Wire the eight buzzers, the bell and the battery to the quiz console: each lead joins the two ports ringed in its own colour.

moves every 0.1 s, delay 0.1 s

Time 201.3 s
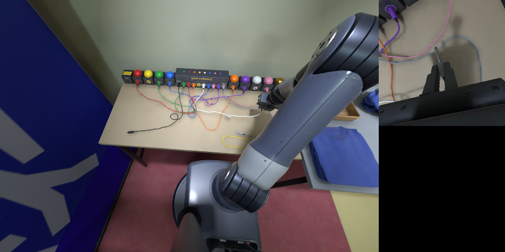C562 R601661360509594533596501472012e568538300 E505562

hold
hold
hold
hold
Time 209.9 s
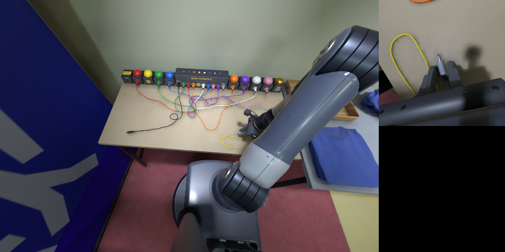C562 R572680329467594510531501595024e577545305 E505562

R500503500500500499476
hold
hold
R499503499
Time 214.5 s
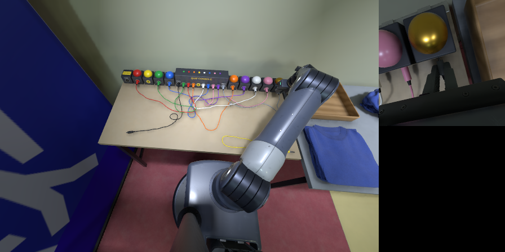C562 R644676402502594533600500493012e595583324 E505562

R500499510
hold
hold
R500499509
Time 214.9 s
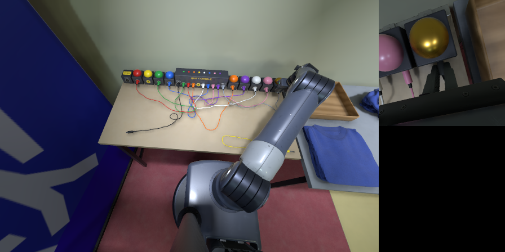C562 R644676403501594533600501493012e595585325 E505562

hold
hold
R499499504502500499500
R499499499501500499510
R499499498500500500500
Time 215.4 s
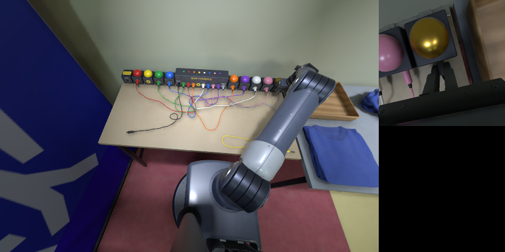C562 R644676403502594533600500493012e595585324 E505562

R499500498
hold
hold
hold
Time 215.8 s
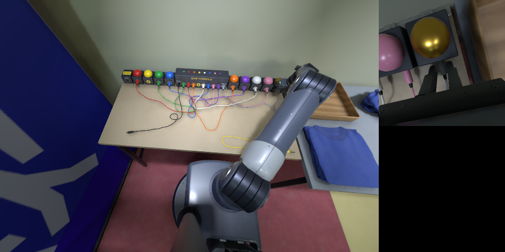C562 R644675402502594533600501493022e595584324 E505562

hold
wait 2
R499494497500501500500
R499486494
R499475489500503500500
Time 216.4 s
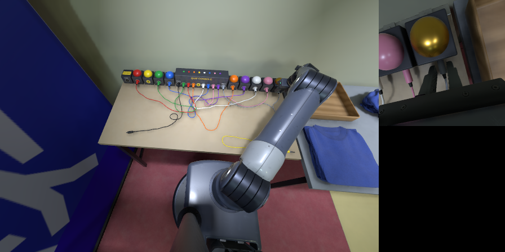C563 R644675402502594533600501492022e595583323 E505562

R498469483500506500500
R495472471501512500500
R492480461500519500500
R490485454500523500500
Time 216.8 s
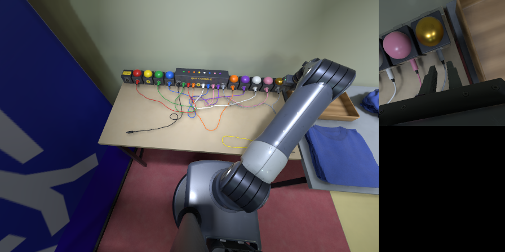C563 R643663394505594533598501482022e592569317 E505562

R490488451500526500503
R490490448500527500500
R489491446500527500500
R488495445499528500500
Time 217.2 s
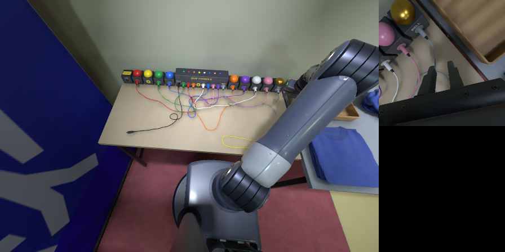C562 R639657374518594529585501447025e585551306 E505562

R488499444499529501500
R489505443500529500500
R489511443500529500500
R489518445500528500500
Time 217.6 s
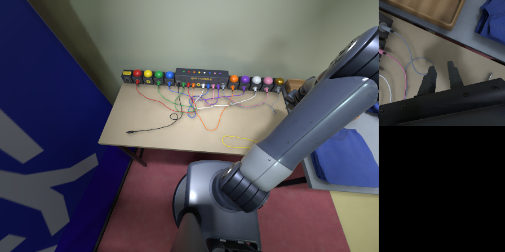C562 R634656349528594520555501417025e578540296 E505562

R490523446499527500500
R490526449499526500500
R491525456500523500500
R493519467500517500500
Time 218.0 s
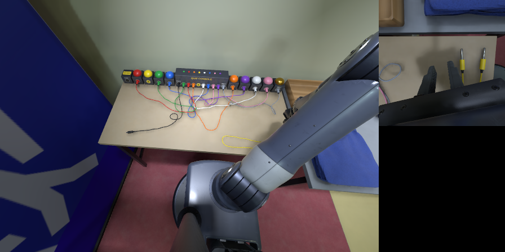C562 R629666324534594505514500401025e579538292 E505562

R496512480500511500500
R498506490
hold
hold
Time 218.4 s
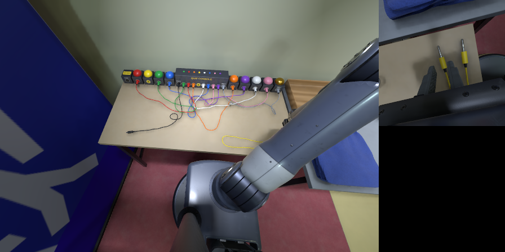C562 R628670316534594501501501400025e581539292 E505562

R500501500
hold
hold
R500502500
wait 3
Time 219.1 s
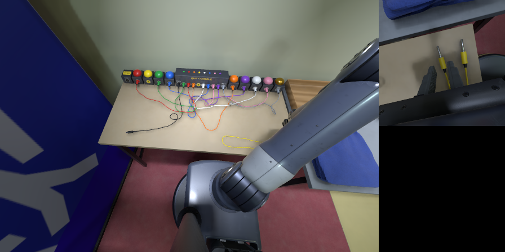C562 R628670316534594501501501400025e581539292 E505562

R501511500500500502500
R503521500500499504500
R503525500500499501500
R502523501500500497500
R499516501500500497500
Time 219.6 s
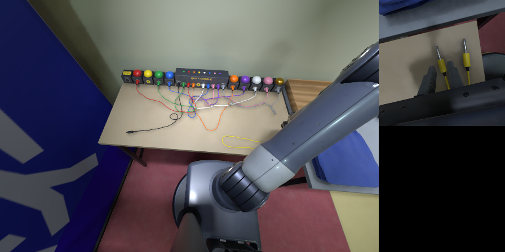C562 R629678317532595501502500400025e587546297 E505562

R499509500
R499504499
hold
hold
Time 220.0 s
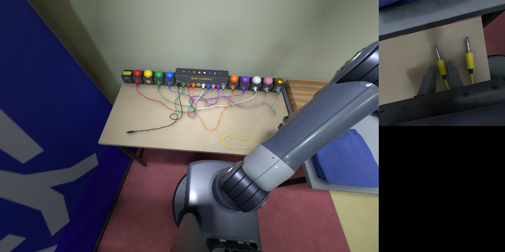C562 R629681317534594501502500400025e588547298 E505562

R500503499500500500475
hold
hold
hold
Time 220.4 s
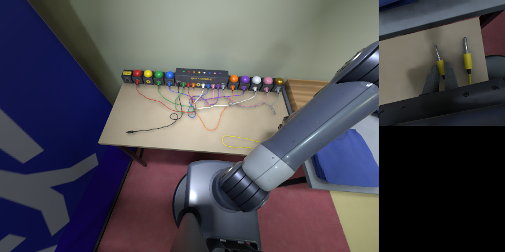C562 R629681316534594500501500400013e588547299 E505562

R500503502
hold
hold
R499496502501499504500
R496487504501498507500
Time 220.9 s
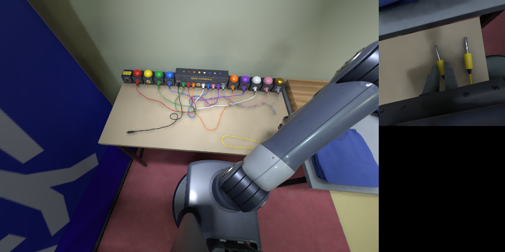C562 R629681317534594500502500400012e588547299 E505562

R489476507501495502500
R480469512501492496500
R468476520500489495500
R459489527500486499500
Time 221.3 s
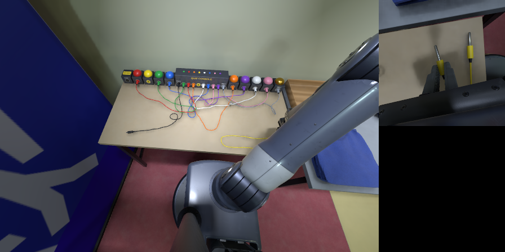C562 R623670321533594504511501401012e580540294 E505562

R454498530500484502500
R453501531500483503500
R452502531500483502500
R452502531500484501500
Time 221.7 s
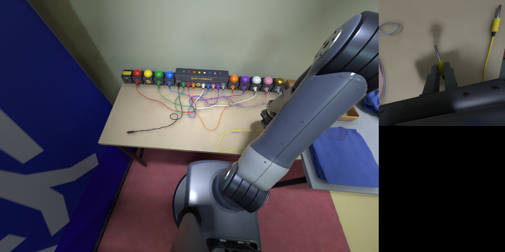C562 R601668335529595512537500407012e566536299 E505562

R451501532500484500500
R451501532501483499500
R451501531501483499500
R451501532502483499500
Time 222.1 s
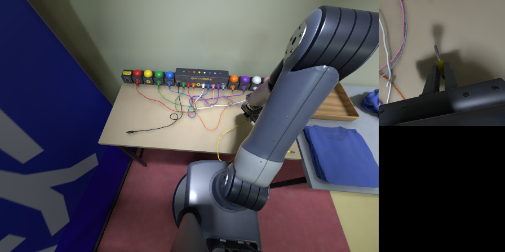C562 R582668347527594518556500417012e557536303 E505562

R450501533501483500500
R450501532501483500500
R450501532500483500500
R450501532500482501500
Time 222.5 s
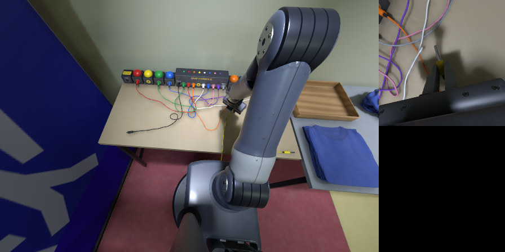C562 R561668361523594526575500434012e546538307 E505562

R449501533500482501500
R450501532501482501500
R448500534501482501500
R449500534500482500500
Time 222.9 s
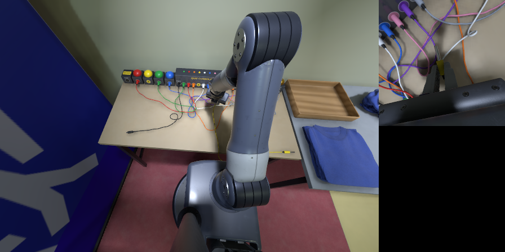C562 R539668376515594531590500457012e536541312 E505562

R451501534500482500500
R453504535500482501500
R465511536500484501500
R480517534501487500500
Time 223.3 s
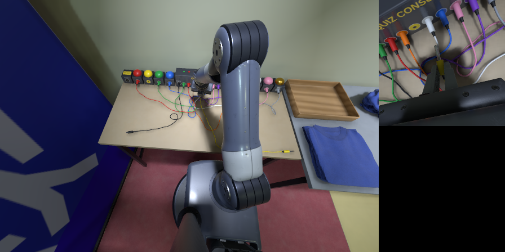C562 R518669392506594533598500482012e527548318 E505562

R492517525501492500500
R499512514501496501500
R502506506
hold
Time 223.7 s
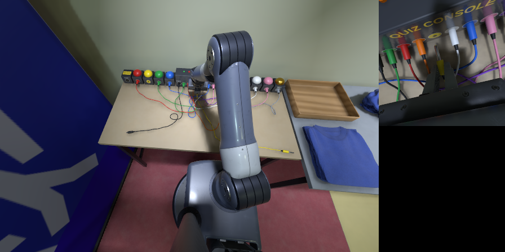C563 R514675401502594534600501493012e525557326 E505562

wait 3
R501500499
R502499499
hold
hold
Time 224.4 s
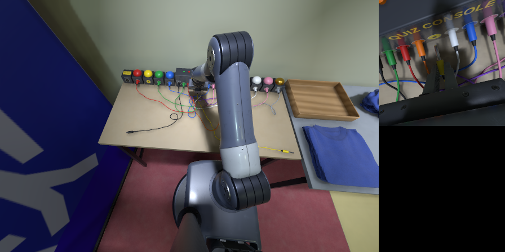C562 R514675401502594535600501493012e525557326 E505562

hold
R502501503500499500500
R503502507
R503502510
R502501511500500500500
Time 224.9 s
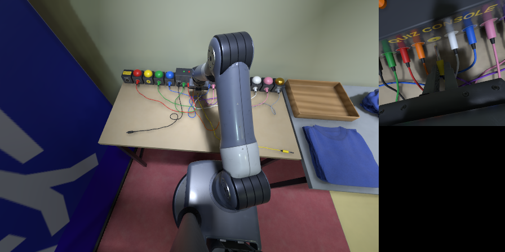C562 R515675403502594534600501494012e526558327 E505562

R502500511
R501500512501500500500
R501500513
R501499513502500500500
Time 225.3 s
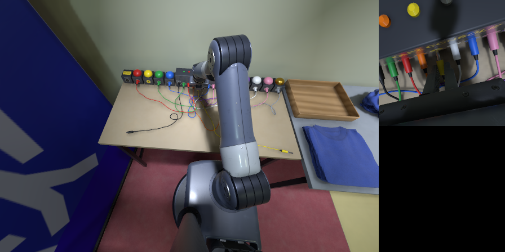C562 R516675408502594534600500494012e526562330 E505562

R501499514
R501499514
R501499516
R501499514
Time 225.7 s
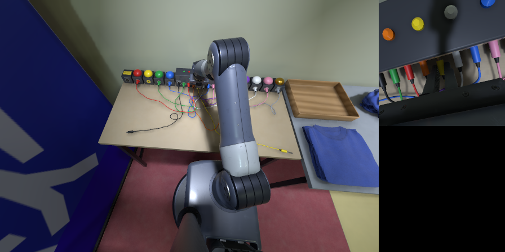C562 R516675412502594534600500493012e526564331 E505562

hold
R501499510
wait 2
R500499504502500500500
R500499499500500500510
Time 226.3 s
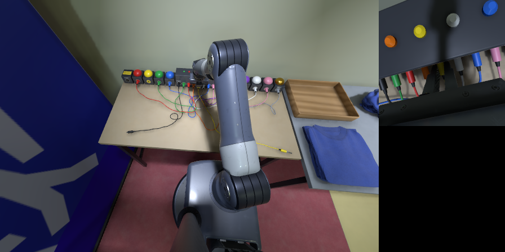C562 R516675413502594533600500493012e527565332 E505562

R500499498500500500509
hold
hold
hold
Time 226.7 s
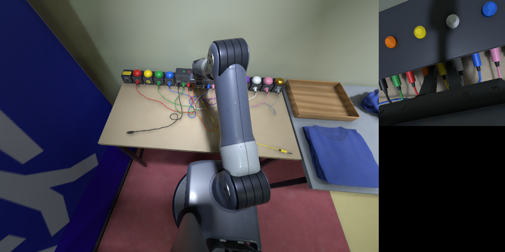C563 R516675412502594533600500493021e526564331 E505562

hold
hold
R500494496
R501486492500502501500
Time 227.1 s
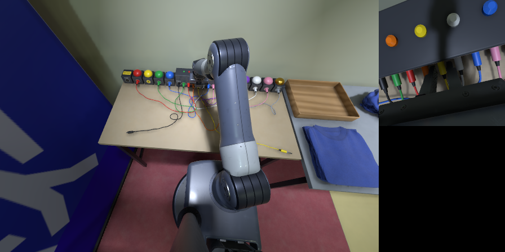C563 R516675412502594533600500493021e526564331 E505562

R506477484500506501500
R514474477500510500500
R524482470500514500500
R533493466500517500503
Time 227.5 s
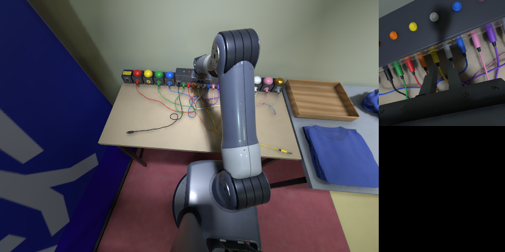C562 R520665405505594533598501483021e528555325 E505562

R538497463500519500500
R540497462500520500500
R540497461500521500500
R541498461500521500500
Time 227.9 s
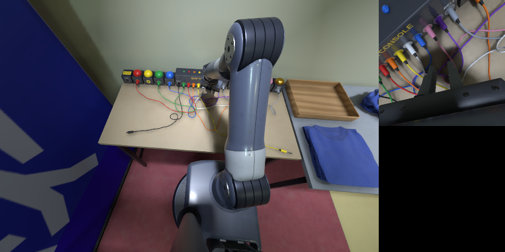C562 R536663389514594530589501455024e533546317 E505562

R542498460500521499500
R543499459500522499500
R543499459500522500500
R544500457499522500500
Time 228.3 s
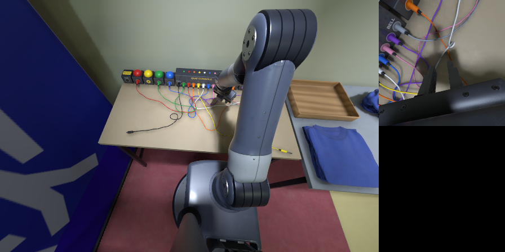C562 R556662369524594524568501426024e542538308 E505562

R545501456499522500500
R545503457500521499500
R545504456500521499500
R546504455500522500500
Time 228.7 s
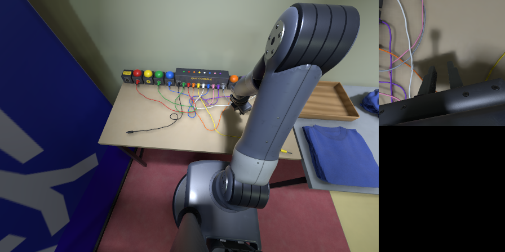C562 R573663353530594516544501410024e548535303 E505562

R547505455500522500500
R546507456499521499500
R545508457499520499500
R546509457500520499500
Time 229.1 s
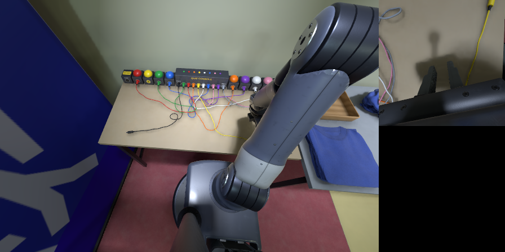C562 R595665331533594504510501400024e561534297 E505562

R546509456500519499500
R544508457499519500500
R542508459500519500500
R539508463500517499500
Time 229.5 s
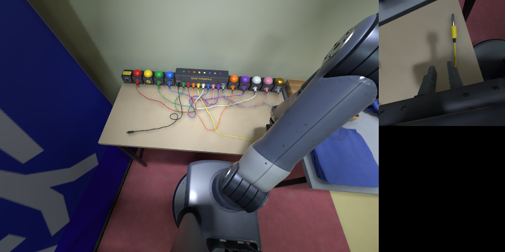C562 R612668315533594495484501401024e570535294 E505562

R530506472499512499500
R520504482499508499500
R510502491
R503502497
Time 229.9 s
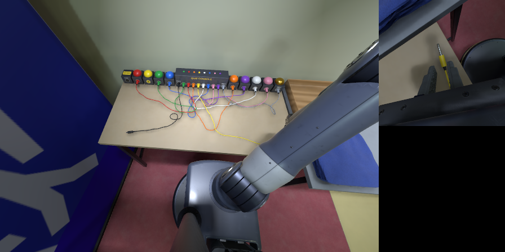C562 R623670304532594489468500405024e579537290 E505562

R500501500500500500500
hold
R500501500
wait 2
R499502500
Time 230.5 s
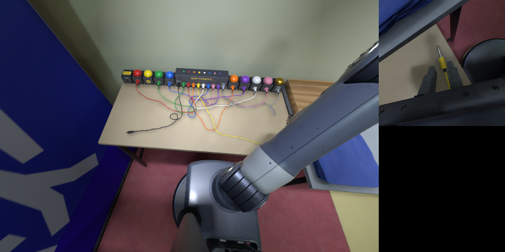C562 R623670304532594489468500405024e580538290 E505562

hold
R499502500
hold
hold
hold
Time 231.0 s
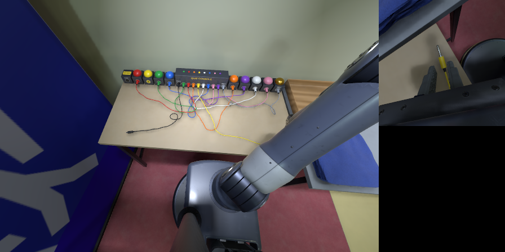C562 R623670304532594489468500405024e580538290 E505562

R502511500
R504520499
R504524499500499500500
R503522499
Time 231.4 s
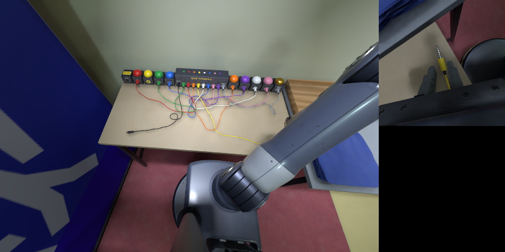C562 R624676304532594489468500405024e583541292 E505562

R501516499
R500509500500500499500
R499504500
hold
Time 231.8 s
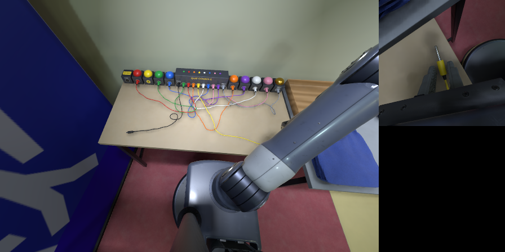C562 R625681304533594489468500405024e588545296 E505562

R499503500500500500476
hold
hold
hold
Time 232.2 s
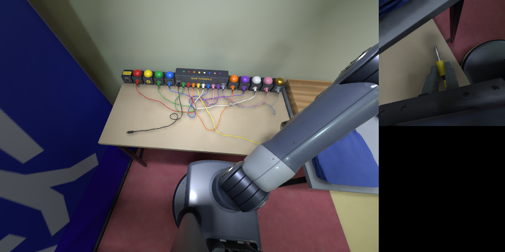C562 R624681304533594488468499405013e588545297 E505562

R501503502
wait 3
R501495502
R500486502
R493473502501498500500
